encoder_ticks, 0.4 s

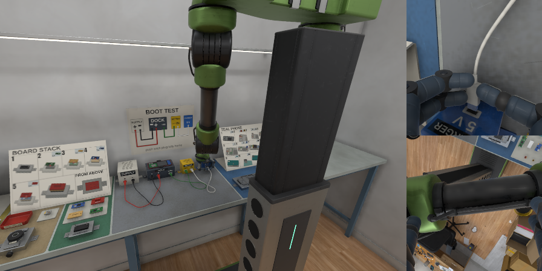R joints 62 56 129 -1 110 1, 170 -383 1563, -20 37 -91, 40 -82 -42, 126, tips 0 -75 146, 12 74 147, -12 74 147. L joints -22 10 69 -14 -84 -68, 482 27 875, -1 -43 -90, 2 90 -43, 5, tips 0 11 129, 12 -9 130, -12 -14 131. Torso joints 832. Base. Camera -509 480 1525, 87 -36 -35, -37 -93 2
2755,2680,3520,2034,3303,2060,126,0,-75,146,12,74,147,-12,74,147,1800,2164,2828,1891,1092,1279,5,0,11,129,12,-9,130,-12,-14,131,832,0,0,2048

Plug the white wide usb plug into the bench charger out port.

2754,2680,3519,2034,3305,2061,126,0,-75,146,12,74,147,-12,74,147,1831,2160,2825,1939,1140,1248,0,0,6,127,12,-1,126,-12,-2,123,832,0,0,2048
